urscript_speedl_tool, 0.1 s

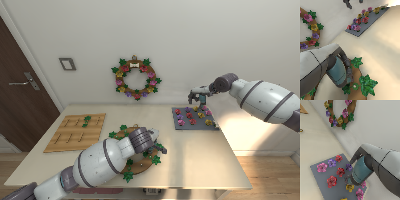R 296 532 626, -1 100 1, -50 -1 87, 34, tips 21 20 153, 22 95 154, 8 54 93. L 15 656 400, 0 100 0, -28 0 -96, 1, tips 24 -42 133, 27 -72 135, 9 -54 88. Base. Head 0 38. Camera 670, 0 62 79, 100 0 0

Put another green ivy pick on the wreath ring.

speedl(in_tool([0.000, 0.000, 0.000, 0.00, 0.00, 0.00]), a=5) # right
rq_move(183) # right
set_thumb([0.000, 0.000, 0.000]) # right
set_index([0.000, 0.000, 0.000]) # right
set_middle([0.000, 0.000, 0.000]) # right
speedl(in_tool([0.000, 0.000, 0.000, 0.00, 0.00, 0.00]), a=5) # left
rq_move(251) # left
set_thumb([0.000, 0.013, 0.004]) # left
set_index([0.000, 0.000, 0.000]) # left
set_middle([0.000, 0.000, 0.000]) # left
set_base([0.000, 0.000, 0.00])
set_head([0.00, 0.00])
